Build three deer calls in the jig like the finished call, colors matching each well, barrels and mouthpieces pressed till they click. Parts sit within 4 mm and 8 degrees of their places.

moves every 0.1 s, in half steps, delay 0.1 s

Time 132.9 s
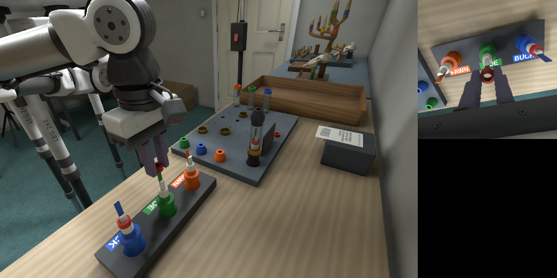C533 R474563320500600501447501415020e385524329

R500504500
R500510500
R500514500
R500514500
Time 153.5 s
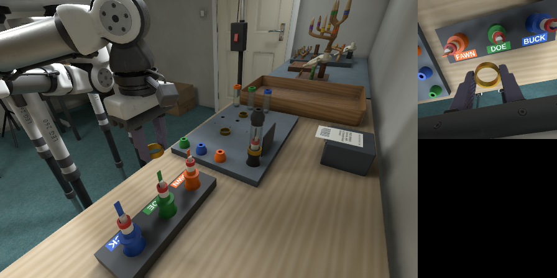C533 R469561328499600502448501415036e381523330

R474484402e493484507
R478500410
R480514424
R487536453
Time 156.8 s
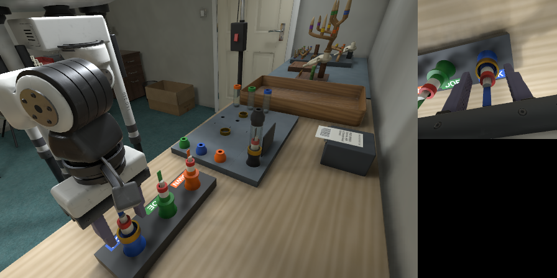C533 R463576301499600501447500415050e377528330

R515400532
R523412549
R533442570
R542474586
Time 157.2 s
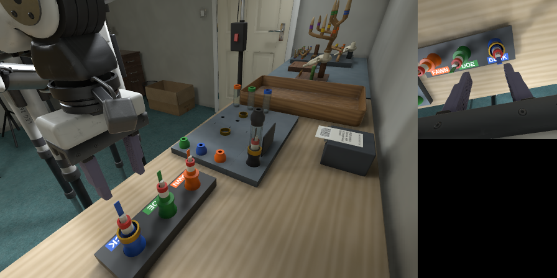C533 R466555307499600501447500415050e380518331

R546504593
R546522596
R546532599500500500500e530494497
R546534599
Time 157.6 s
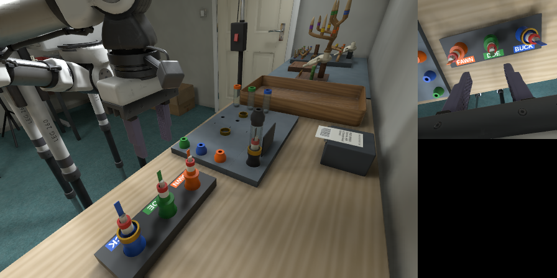C533 R475554327499600500447500415050e386515331

R548534597
R548534597
R546534596
R545532597
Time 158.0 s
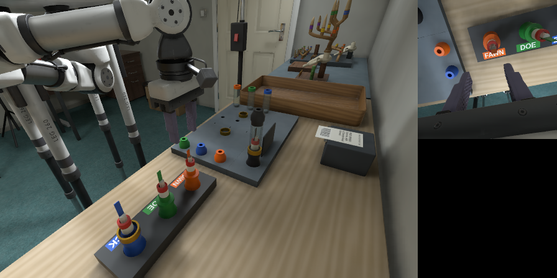C533 R484562348499600500447499415050e396514331

R545532597
R548534597
R548536597e579496512
R546536596
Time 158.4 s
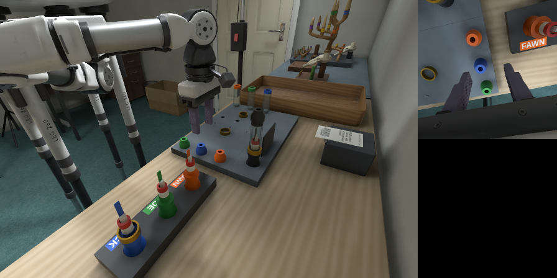C533 R494569369499600500447500415050e411514331

R545538594499500499500
R546540593
R544546590
R538550581
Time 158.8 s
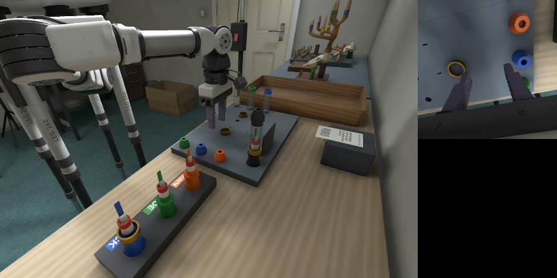C533 R503577390499600499447499415050e430514336

R525550558
R515544532
R508526512
hold
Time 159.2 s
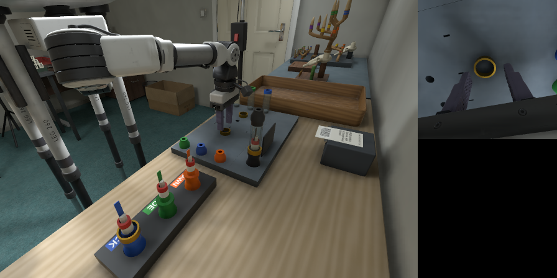C533 R509588403499600499447499415050e443518341

hold
hold
R500520500
R500538500501500499481
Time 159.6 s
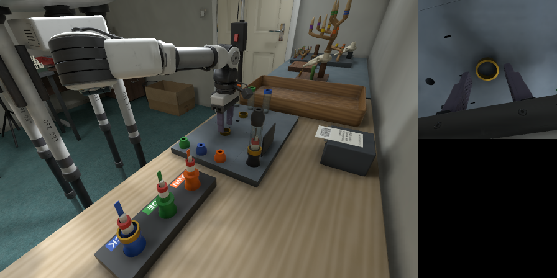C533 R509589403500600500447500415050e444519341

R500530500
R499510499
R500502500
hold
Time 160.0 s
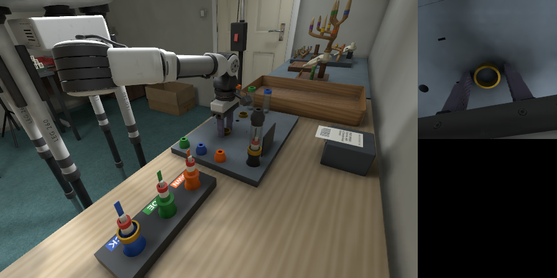C533 R509594403500600500447500415050e444522341

hold
hold
hold
hold
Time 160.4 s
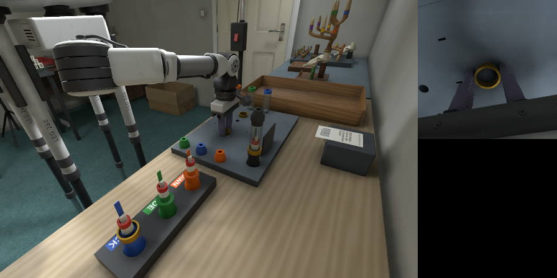C533 R509594403500600500447500415036e444522341

hold
hold
R500500500500500500493
R500500500500500500504
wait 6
R495474491
R490448480
R480436454
R470438431
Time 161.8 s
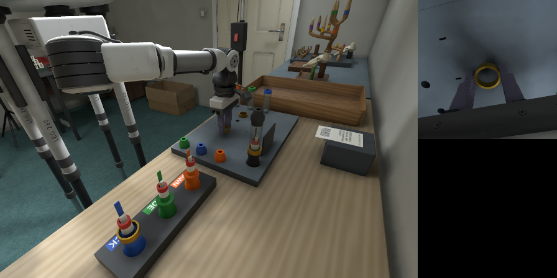C533 R508589401500600500447500415036e441519340

R462444416
R461450412
R459458407
R458460406
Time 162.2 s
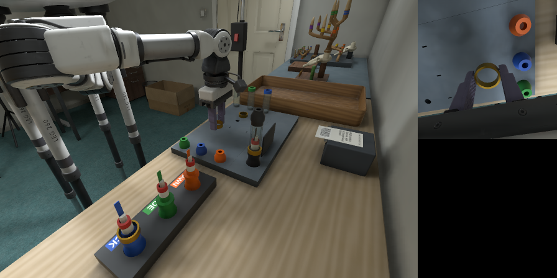C533 R501576385501600500447501415036e425515334

R459462405
R459464407e428494492
R458466406e432492497
R459464405e436496498
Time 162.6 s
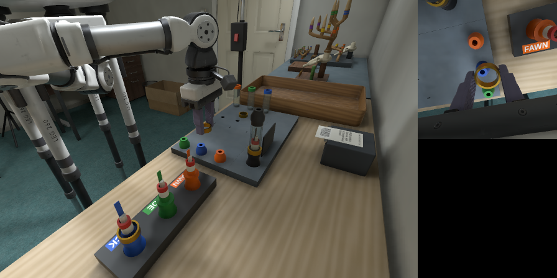C533 R493568364500600501448501415036e408514331

R458466406e443500500
R458468406e448500502
R458472403501500501500e453502502
R457478402
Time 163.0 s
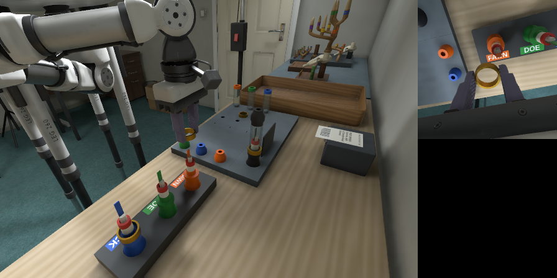C533 R484561343500600501447501415036e394514331

R461494409
R466510420
R476536444
R486558470
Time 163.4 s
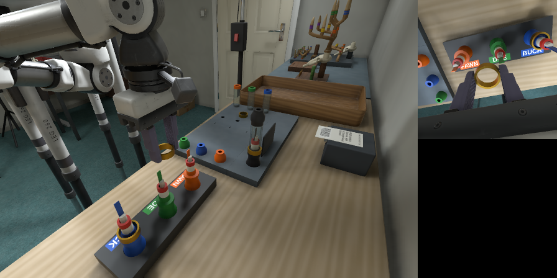C533 R476559324500600502448501415036e387516331

R495562488
R500552497
R501530501
hold
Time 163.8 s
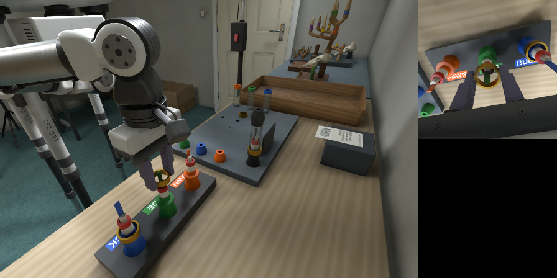C533 R474571320500600501448501415036e384523329

hold
hold
R500518500
R499536501
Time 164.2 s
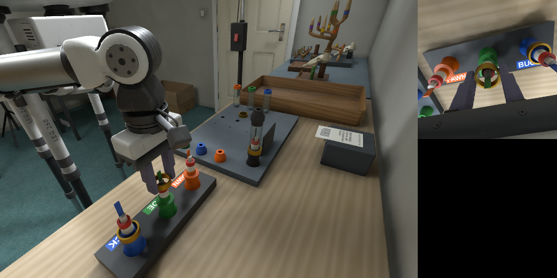C533 R475573320500600501447501415036e384523329

R497542500
R499536499
R500526500
R500518500
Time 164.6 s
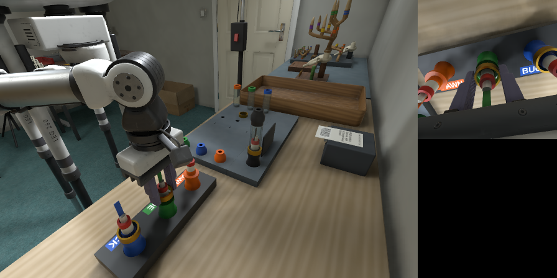C533 R474581320500600501448501415036e384527328

R500510500
R500504500
hold
hold
R500500500500500500514
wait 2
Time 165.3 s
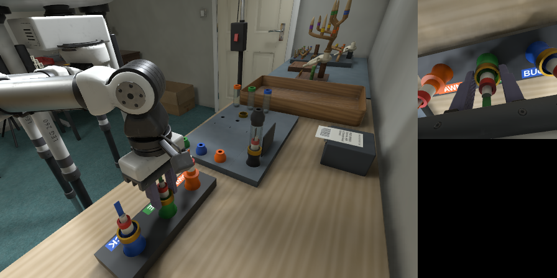C533 R474583320500600501447501415036e384528328

hold
hold
hold
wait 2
R501470501
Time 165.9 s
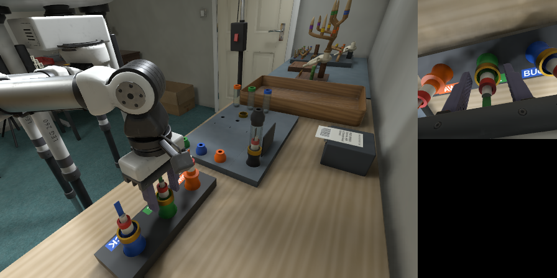C533 R474583320500600501447501415050e384528328

R503436503
R505408509
R508396517500504500500
R517400536500508500500
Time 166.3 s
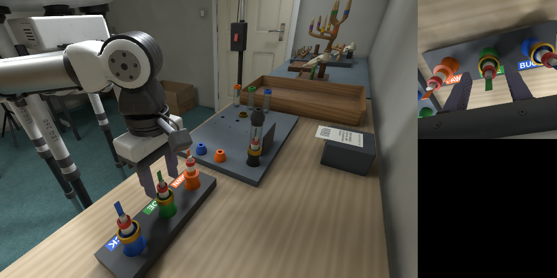C533 R475571321500600501447501415050e385523329

R527414554500510500500
R539444576500514500500e538452512
R545474591500518500500e543458512
R549502599500520500500
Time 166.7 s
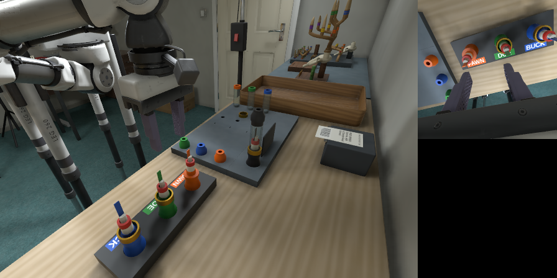C533 R480553332500600501441501419050e390512332

R549520599500518500500
R549528599500518500500e562506497
R549530599500520500500e571520495
R549530599501520499500
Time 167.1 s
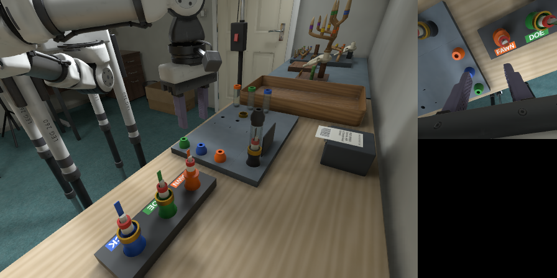C533 R490556353500600500430500428050e402508333

R549530599501520499500
R549528599500520500500e586518509
R549528599500518500500e591526512
R552530599501518499500
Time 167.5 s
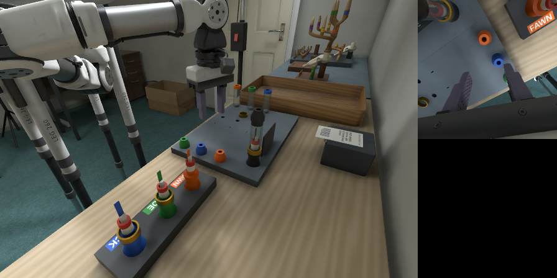C533 R500562375500600500420500440050e419511334

R549530599501520499500
R549528599500520500500
R549530599500520500500
R549532599500518500500
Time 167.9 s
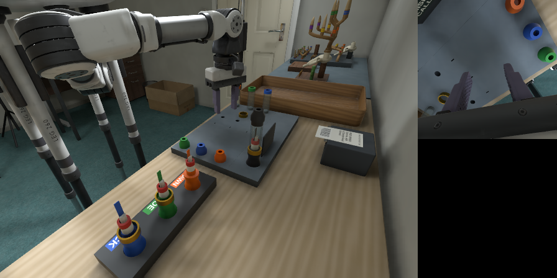C533 R510568396499600500412500452050e438512341

R548532597500518497500
R549534596500520497500
R549538596501520499500
R546542593500518500500
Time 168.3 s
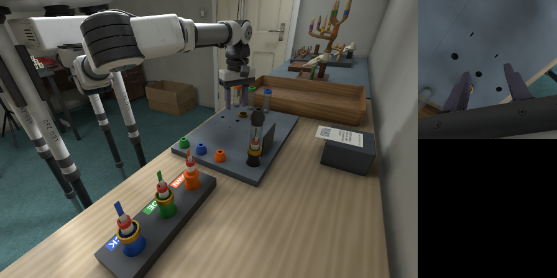C533 R521575418500600500406500465050e456513353

R541546584500516500500
R530546560501510499500
R515544532501506499500
R508526512
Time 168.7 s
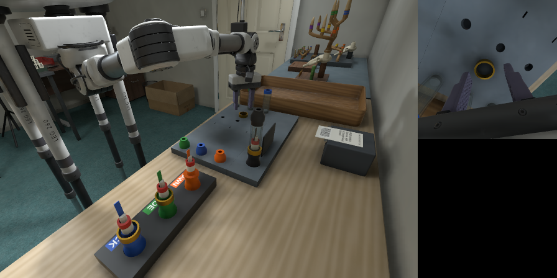C533 R529585435499600500403499476050e470518366

R503510503
hold
hold
R499520499
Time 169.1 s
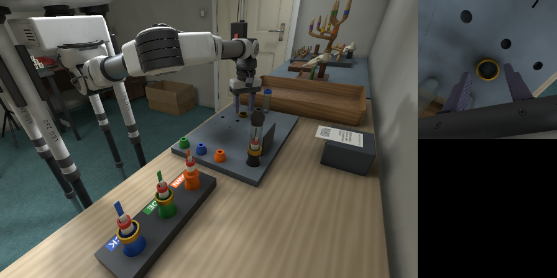C533 R530589437500600500403500477050e471520367

R497538500500500500482
R497530500
R500512500
hold
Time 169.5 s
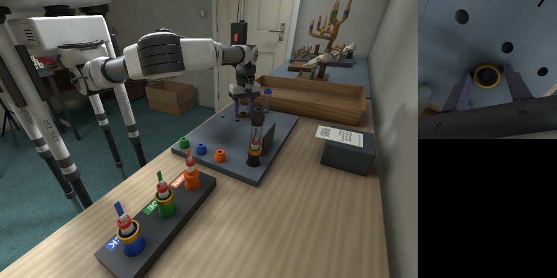C533 R529594437500600500403500477050e472522367

hold
hold
R500502500500500500492
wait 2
R495478488500498500504
